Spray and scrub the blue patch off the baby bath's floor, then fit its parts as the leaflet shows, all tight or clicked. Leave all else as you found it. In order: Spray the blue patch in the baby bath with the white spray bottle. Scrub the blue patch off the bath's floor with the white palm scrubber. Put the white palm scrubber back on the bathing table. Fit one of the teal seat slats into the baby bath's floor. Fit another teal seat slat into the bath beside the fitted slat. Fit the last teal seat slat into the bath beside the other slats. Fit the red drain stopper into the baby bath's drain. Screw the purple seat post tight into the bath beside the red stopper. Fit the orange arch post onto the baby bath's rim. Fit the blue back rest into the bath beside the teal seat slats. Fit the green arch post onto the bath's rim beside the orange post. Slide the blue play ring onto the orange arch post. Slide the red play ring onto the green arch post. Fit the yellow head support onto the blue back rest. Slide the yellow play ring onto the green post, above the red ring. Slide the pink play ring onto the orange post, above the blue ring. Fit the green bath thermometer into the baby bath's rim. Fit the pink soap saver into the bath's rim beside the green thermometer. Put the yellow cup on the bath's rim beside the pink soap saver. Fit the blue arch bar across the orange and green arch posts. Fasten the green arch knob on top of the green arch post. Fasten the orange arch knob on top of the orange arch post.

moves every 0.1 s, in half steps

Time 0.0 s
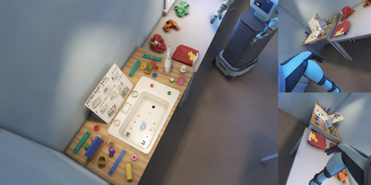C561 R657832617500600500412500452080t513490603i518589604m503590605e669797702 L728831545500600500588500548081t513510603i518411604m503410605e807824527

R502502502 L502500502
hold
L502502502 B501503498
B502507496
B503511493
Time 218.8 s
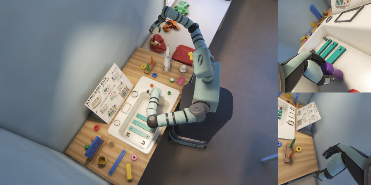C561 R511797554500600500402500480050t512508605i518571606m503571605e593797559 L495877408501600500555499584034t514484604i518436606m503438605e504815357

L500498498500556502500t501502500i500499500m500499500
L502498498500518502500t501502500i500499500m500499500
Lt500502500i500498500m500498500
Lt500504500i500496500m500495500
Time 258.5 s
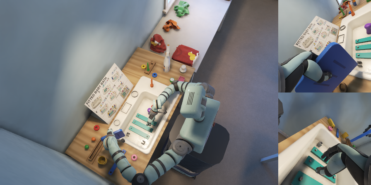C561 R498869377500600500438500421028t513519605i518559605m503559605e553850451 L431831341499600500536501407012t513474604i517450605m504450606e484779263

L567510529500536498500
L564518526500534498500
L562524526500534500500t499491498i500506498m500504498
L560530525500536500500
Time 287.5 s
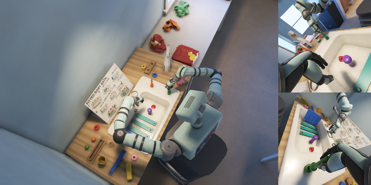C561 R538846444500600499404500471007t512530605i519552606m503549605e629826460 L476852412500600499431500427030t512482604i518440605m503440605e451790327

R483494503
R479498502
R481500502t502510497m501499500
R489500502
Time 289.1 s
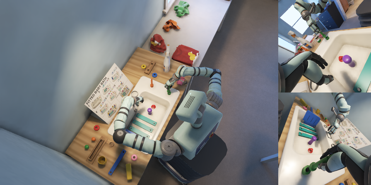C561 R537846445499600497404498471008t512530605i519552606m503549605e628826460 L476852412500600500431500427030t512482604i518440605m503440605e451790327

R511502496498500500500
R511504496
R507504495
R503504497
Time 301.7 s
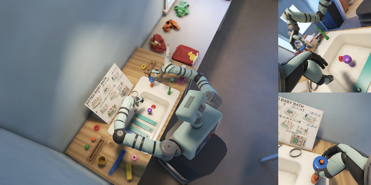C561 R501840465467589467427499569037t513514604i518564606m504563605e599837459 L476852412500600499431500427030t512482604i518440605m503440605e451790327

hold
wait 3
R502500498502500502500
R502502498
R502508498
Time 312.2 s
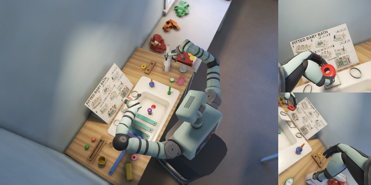C561 R539797478500600500405500532056t512505605i518574606m503574606e618800467 L457822407514589544595500470037t513487604i518437605m504438605e457761311

L594502549502524498500
L594502549500524498500
L592500548500524500500
L592500548502524500500e523490564
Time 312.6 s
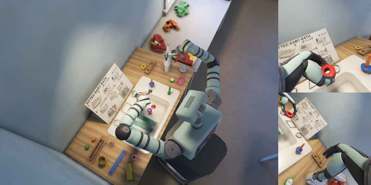C561 R539797479500600500405500532056t512505605i518574606m503574606e618800467 L481822420523589540587500451037t513487604i517437605m504438605e460760325

L592502548502524498500
L590502546500522498500
L592502546500522500500
L592500548500524500500
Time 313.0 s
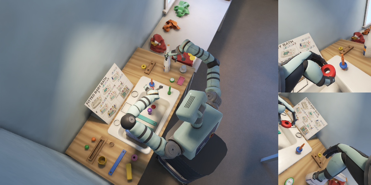C561 R539797479500600500405500532056t512505605i518574606m503574606e618800467 L502823431530589535577500436037t513487604i517437605m504438605e467759340

L592502548502524498500
L590508548502524498500
L590514548500524500500e542516562
L586526545502524500500e542526562
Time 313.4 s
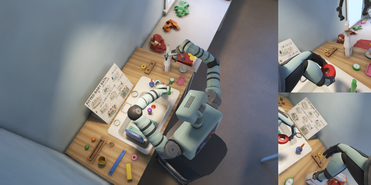C561 R539797479500600500405500532056t513505605i518574606m503574606e618800467 L522825442536589529564500423037t513487604i517437605m504438605e476762355

L581536542502524498500e537536557
L562538534502520498500t500486498m500505499
L542534523502514498500
L521520509
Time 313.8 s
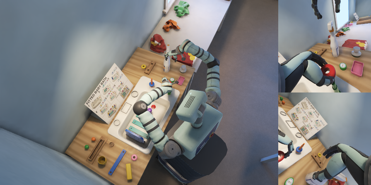C561 R539797479500600500405500532056t512505605i518574606m503574606e618800467 L535832449540588524553500415037t513486604i517437605m504438605e483769365

L506506499
hold
hold
hold
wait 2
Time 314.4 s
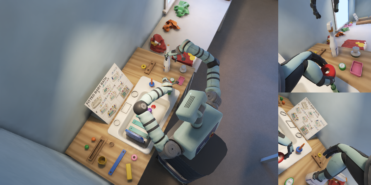C561 R539797479500600500405500532056t512505605i518574606m503574606e618800467 L536832449540588525553500415037t513486604i517437605m504438605e484770366

L497500495
hold
hold
hold
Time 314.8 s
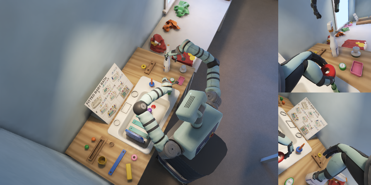C561 R539797479500600500405500532056t512505605i518574606m503574606e618800467 L535832449540588525553500415037t513486604i517437605m504438605e483770366

L507502485
L512504474
L512508472502502500500
L511512476
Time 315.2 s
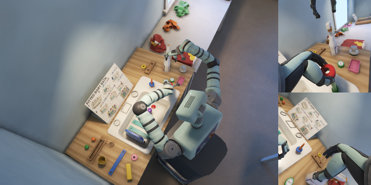C561 R539797479500600500405500532056t512505605i518574606m503574606e618800467 L537833445540588525552501415037t513486604i517437605m504438605e483770365

L507520485
L501526494
L500528498
L500524498
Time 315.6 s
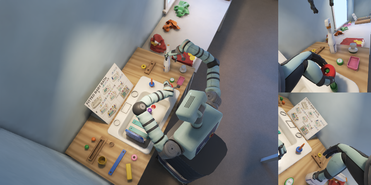C561 R539797479500600500405500532056t512505605i518574606m503574606e618800467 L538838444540588525552501415037t513486604i517437605m504438605e482773366

L499516496
hold
hold
L501500496
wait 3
L500502498
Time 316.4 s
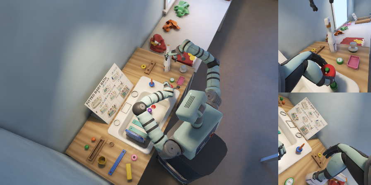C561 R539797479500600500405500532056t512505605i518574606m503574606e618800467 L538840444540588525552501415037t513486604i517437605m504438605e482774366

L502502498502500498500
L502502498
L500504498
L500508498
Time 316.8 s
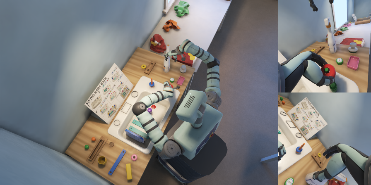C561 R539797479500600500405500532056t512505605i518574606m503574606e618800467 L538840444541588526552501415037t513486604i517437605m504438605e482775366

L501510496
L501510496
L501510496
L499510496
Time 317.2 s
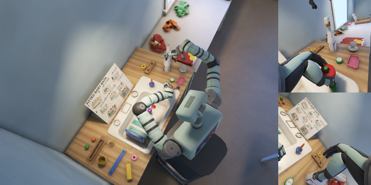C561 R539797479500600500405500532056t512505605i518574606m503574606e618800467 L538842444541588526552501415037t513486604i517437605m504438605e481777367

L499510496
L500506498t499487498i500508498
hold
hold
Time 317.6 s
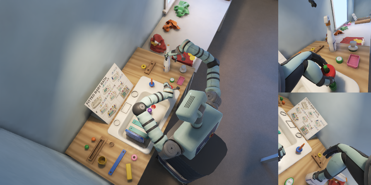C561 R539797479500600500405500532056t512505605i518574606m503574606e618800467 L538843444541588526552501415037t512487604i518438605m504438605e481778367

hold
L501524496e503508505
L499548496t502487498
L498556498
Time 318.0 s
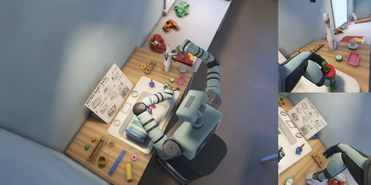C561 R539796479500600500405500532056t512505605i518574606m503574606e618800467 L538847444541588526552501415037t511487604i518438605m504438605e482781368

L500558498
L501550496
L501540496t501490499i500506499m500504499
L500522498t500497500i500502500m500501500
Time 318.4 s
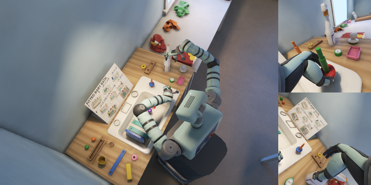C561 R539797479500600500405500532056t512505605i518574606m503574606e618800467 L538859444541588526552501415037t512487604i518438605m504438605e481790370

Lt500501500i500499500m500499500
L501500496t500501500m500498500
Lt500501500i500498500m500498500
Lt500502500i500497500m500497500
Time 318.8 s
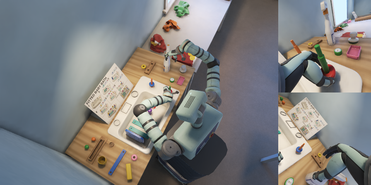C561 R539797479500600500405500532056t512505605i518574606m503574606e618800467 L538860444541588526552501415040t512489604i518436605m504436605e481791370

Lt500505500i500494500m500493500
Lt500507500i500492500m500491500
L497496495t500505500i500493500
L488476489e492472490
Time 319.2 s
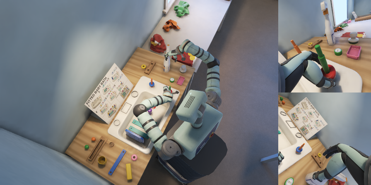C561 R539797479500600500405500532056t512505605i518574606m503574606e618800467 L538860444541588526552501415054t512494605i518428605m503428605e481791370

L475456482500498502500t501501500e482448478
L453450470494500507500e475436466
L431456459489500512500e471428455
L416476453488500516500e471440453
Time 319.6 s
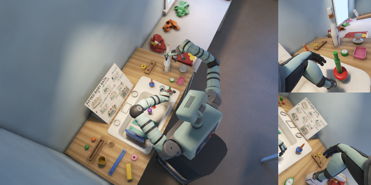C561 R539797479499600500405500532056t512505605i518574606m503574606e618800467 L528850438536590523553500415056t513495605i518427605m504427605e476778363

L410492452488500520500
L409500450487500522500
L409500450485500521500
L409500450486500519500
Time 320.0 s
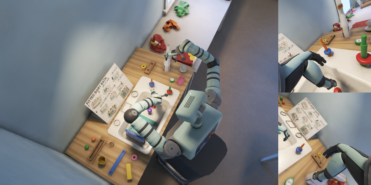C561 R539797479500600500405500532056t512505605i518574606m503574606e618800467 L507849428522597514553500415056t513495605i518427605m504427605e469770352

L407502449488500520500e481472453
L407504449487500522500
L410504452485500521500
L423512457488500518500
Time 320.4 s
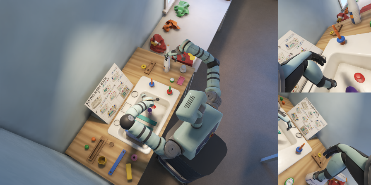C561 R539797479500600500405500532056t512505605i518574606m503574606e618800467 L486849417507600504552500415056t513495605i518427605m504427605e464765341

L440518467491500514500
L465514480494500509500
L491506492
hold
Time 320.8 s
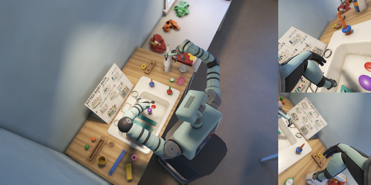C561 R539797479500600500405500532056t512505605i518574606m503574606e618800467 L477851413500600500552500415056t513495605i518427605m504427605e462765337

hold
hold
hold
B499499503
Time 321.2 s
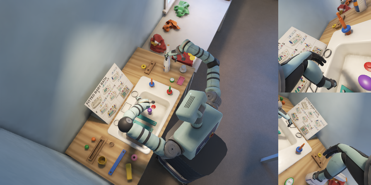C561 R539797479500600500405500532056t512505605i518574606m503574606e618800467 L477851413500600500552500415056t513495605i518427605m504427605e462765338

B497495513
B494489527
B492484541
L504500499 B489480552
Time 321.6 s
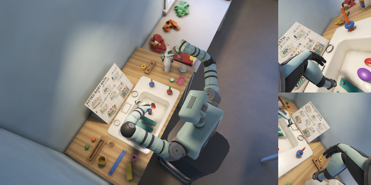C561 R533796476500600500403500524056t512505605i518574606m503574606e613800471 L476851406500600500559500419056t513495605i518427605m504427605e467765330

B487476561
B486473567
B486472570
B486473570
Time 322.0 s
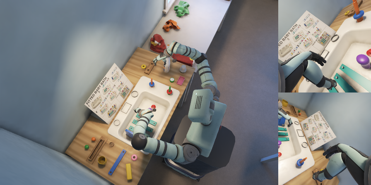C561 R518796470500600500400500504056t512505605i518574606m503574606e597800481 L477851389500600500574500433056t513495605i518427605m504427605e483765313

B487474568
B488476561
B489479552
B491484542
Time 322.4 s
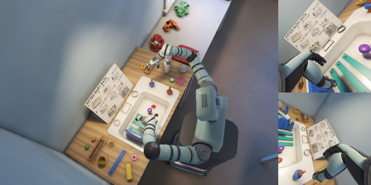C561 R505797461500600500401500485056t512505605i518574606m503574606e580800486 L480851374500600500585500448056t513495605i518427605m504427605e501765300

B494489529
B497495514
hold
hold
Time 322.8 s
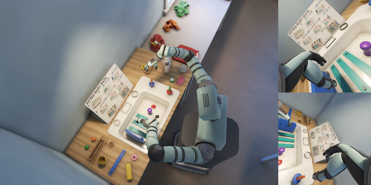C561 R502797457500600500402500480056t512505605i518574606m503574606e575800487 L481851369500600500588500453056t513495605i518427605m504427605e506765297

hold
hold
L503498497t500499500i500501500m500501500
L495492474500494500500
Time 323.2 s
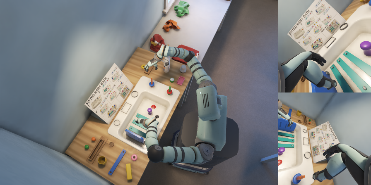C561 R502797457500600500402500480056t512505605i518574606m503574606e576800487 L481851369500600500588500453056t513495605i518427605m503427605e506765296

L488484450500490500500
L481476428500486500500
L478472413500482500500
L475474407500480500500
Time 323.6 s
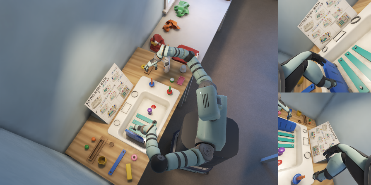C561 R501797457500600500402500480056t512505605i518574606m503574606e576800487 L477846354500600500593500463055t513495605i518428605m504427605e510762284

L475476407500480500500e533486431
L475484405500480500500e535492434
L473490404498480500500e531510431
L472496402498480500500e532522427
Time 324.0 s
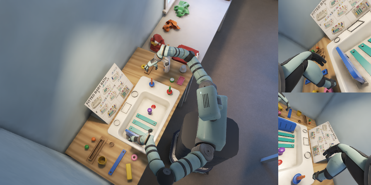C561 R502797457500600500402500480056t512505605i518574606m503574606e576800487 L470842331501600501598500479055t513495605i518428605m504427605e518762267

L472502402500480502500
L473508404500482502500e531528443
L475516405498482500500e527532449
L475524407498480500500
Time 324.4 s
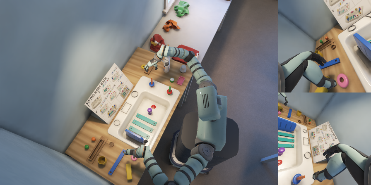C561 R502796457500600500402500480056t512505605i518574606m503574606e576800487 L463844309500600501600500493055t513495605i518428605m504427605e525768253

L475530409498480502500
L476538411500480500500
L477542415500480500500
L481540428500484502500
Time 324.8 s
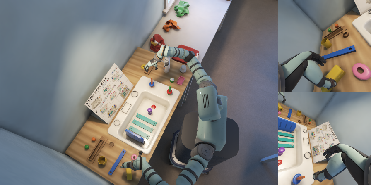C561 R501796457500600500402500480056t512505605i518574606m503574606e576800487 L458852290500600501600500508055t513495605i518428605m504427605e529774246

L485532444498488502500
L493518468498492500500
hold
hold
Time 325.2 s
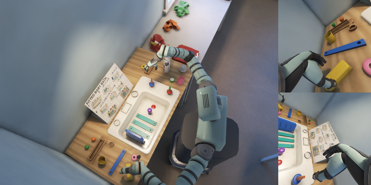C561 R501796457500600500402500480056t512505605i518574606m503574606e576800487 L456855284500600500599500513055t513495605i518428605m504427605e529776245

hold
hold
hold
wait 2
L503502503
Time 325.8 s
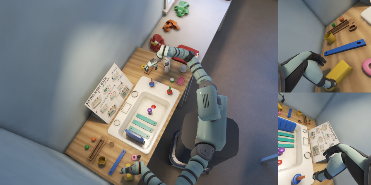C561 R501796457500600500402500480056t512505605i518574606m503574606e576800487 L456855284500600500599500513055t513495605i518428605m504427605e529776245

hold
hold
hold
L504526501
L504550501t500497500i500504500m500503500
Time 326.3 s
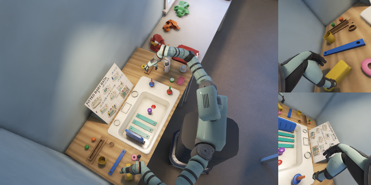C561 R502796457500600500402500480056t512505605i518574606m503574606e576800487 L456856285500600500599500513055t513495605i518428605m504427605e528776246

L502554498502498502500t500495500i500506500m500505500
L502548498m500505500
L504528499t500495500i500505500m500505500
Lt500496500i500505500m500505500
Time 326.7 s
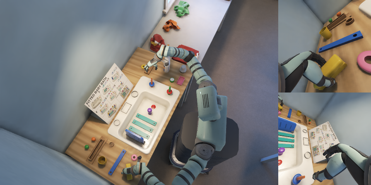C561 R501797457500600500402500480056t512505605i518574606m503574606e576800487 L456867284500600500599500514045t513490605i518433605m504432605e525780247

Lt500496500i500505500m500505500
L502502500t500496500i500505500m500505500
Lt500496500i500504500m500505500
Lt500496500i500504500m500505500
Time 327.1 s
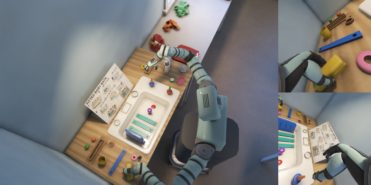C561 R502796457500600500402500480056t512505605i518574606m503574606e576800487 L456867285499600501599500514035t513486605i518439605m504438605e525781247

Lt500501500i500499500m500505500
Lt500495499i500502499m500501499
Lt500486498i500507499m500503499
Lt501478495i499512497m500505498
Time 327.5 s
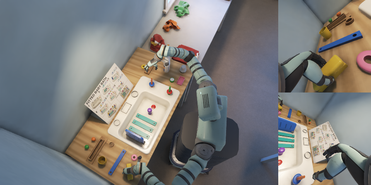C561 R501796457500600500402500480056t512505605i518574606m503574606e576800487 L456867285499600500599500514033t513485604i518440605m504440605e525781247

Lt501478495i499513497m500507498
Lt502478494i499515496m500509497
hold
Le504518491
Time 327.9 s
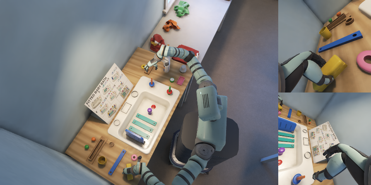C561 R501796457500600500402500480056t512505605i518574606m503574606e576800487 L456867285499600500599500514031t513483604i517441605m503440605e525781247

Le510530482
Le510534482
Le510530484
Le507532485
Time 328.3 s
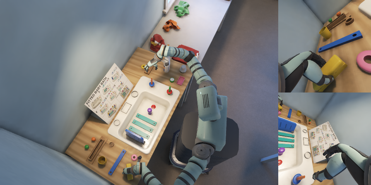C561 R501796457500600500402500480056t512505605i518574606m503574606e576800487 L456867285500600501599500514031t513483604i517441605m503440605e528787243

Re496500499 Le509534488
Re498500500 Le509534488
Le511534488
Le508530491
